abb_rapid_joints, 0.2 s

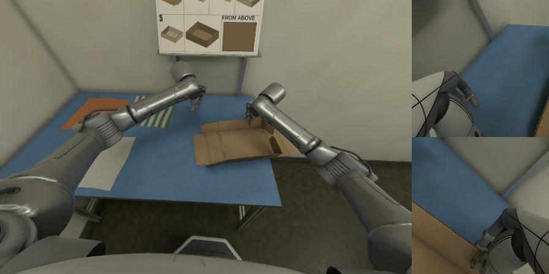R joints 45 32 -41 89 36 -76 34, 736 -176 848, -11 -4 -99, 97 22 -12, 0, tips 17 41 134, 24 54 135, 7 55 135, -11 55 132. L joints 57 32 -51 88 45 -78 42, 746 106 905, -14 4 -99, -96 26 14, 29, tips 15 -19 122, 17 -82 124, 7 -47 81, -11 -43 71. Torso joints 720. Base. Head 5 50. Camera 134 6 1414, 64 6 -77, 9 -100 0
T_ROB_R: MoveAbsJ [45.0,31.9,-41.0,88.8,35.7,-76.5,34.3], vmax, fine, tool0;
T_ROB_R: g_MoveTo 0.0;
T_ROB_R: Set_thumb [17.0,41.2,134.0];
T_ROB_R: Set_index [24.4,54.1,135.3];
T_ROB_R: Set_middle [7.4,54.6,135.4];
T_ROB_R: Set_ring [-11.0,55.3,131.6];
T_ROB_L: MoveAbsJ [57.4,32.2,-50.9,87.7,45.0,-77.8,42.2], vmax, fine, tool0;
T_ROB_L: g_MoveTo 28.8;
T_ROB_L: Set_thumb [14.6,-19.4,122.4];
T_ROB_L: Set_index [16.6,-81.7,123.5];
T_ROB_L: Set_middle [6.8,-47.1,80.6];
T_ROB_L: Set_ring [-11.0,-43.0,71.4];
Set_torso [720.2];
Set_base [0.0,0.0,0.0];
Set_head [4.9,49.9];

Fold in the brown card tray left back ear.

T_ROB_R: MoveAbsJ [43.9,30.4,-41.3,90.4,30.0,-76.9,39.9], vmax, fine, tool0;
T_ROB_R: Set_thumb [20.8,74.4,117.5];
T_ROB_R: Set_index [20.6,35.5,126.2];
T_ROB_R: Set_middle [5.8,43.0,129.4];
T_ROB_R: Set_ring [-10.6,48.7,128.6];
T_ROB_L: g_MoveTo 28.6;
T_ROB_L: Set_thumb [14.5,-19.9,122.4];
T_ROB_L: Set_index [16.6,-81.9,123.6];
T_ROB_L: Set_middle [7.5,-47.1,80.1];
Set_base [-0.2,0.0,0.0];
